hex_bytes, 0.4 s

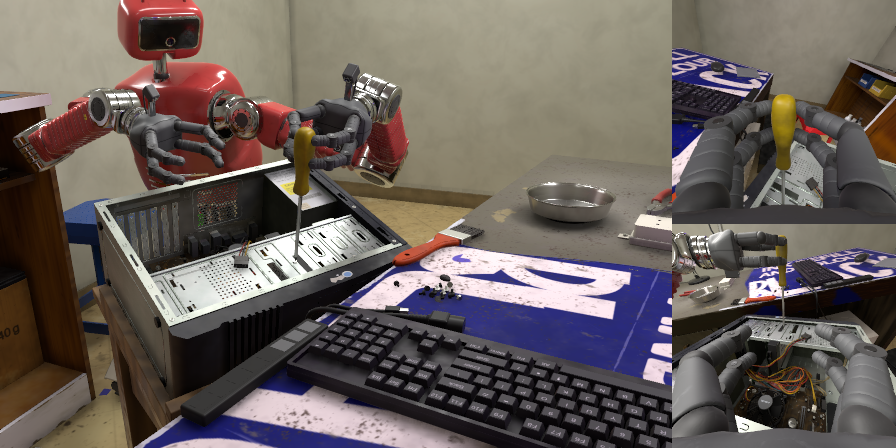R -241 237 1017, 76 31 -57, -63 13 -76, 70, tips 18 -43 146, 18 43 147, -18 43 147, -18 -43 147. L -47 183 857, -48 17 -86, -87 -21 44, 20, tips 18 17 146, 18 -18 145, -18 -17 146, -18 17 146. Camera 1104, -1 33 94, 100 2 0

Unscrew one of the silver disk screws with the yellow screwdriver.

80080080080080080070C8008008008008008008008008008008008007B47FE8028F17EB7FDF69800800800800800800800800800800800800
